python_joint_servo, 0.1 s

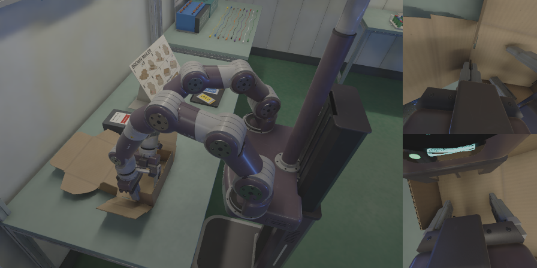R joints -23 45 32 75 54 29 -116, 458 79 800, -1 43 -90, 100 1 0, 88. L joints -4 38 29 84 0 36 4, 452 164 823, -12 1 -99, 1 -100 -1, 6. Torso joints 688. Base. Camera 128 670 1679, 14 -72 -68, -97 -24 6
right.servo_j([-0.408, 0.791, 0.554, 1.301, 0.945, 0.509, -2.018])
right.gripper.move(0.088)
left.servo_j([-0.064, 0.669, 0.506, 1.458, -0.001, 0.632, 0.076])
left.gripper.move(0.006)
torso.move(0.688)
base.move(0.000, 0.000, 0.000)

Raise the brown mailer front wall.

right.servo_j([-0.426, 0.684, 0.458, 1.444, 0.702, 0.511, -1.758])
left.servo_j([-0.063, 0.672, 0.524, 1.471, -0.003, 0.601, 0.077])
left.gripper.move(0.005)
torso.move(0.686)
